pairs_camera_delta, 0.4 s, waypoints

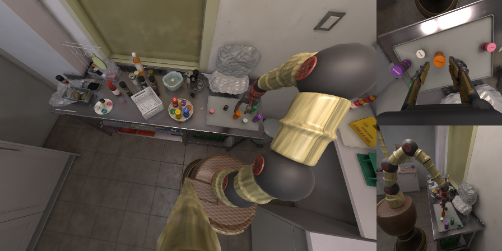R 376 -108 895, 0 36 93, -93 -34 13, 55. Base. Camera 928, 0 -36 -93

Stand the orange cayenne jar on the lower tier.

position x=+0 y=+13 z=+39 | base forward=+0 left=+0 turn_left=+0.0
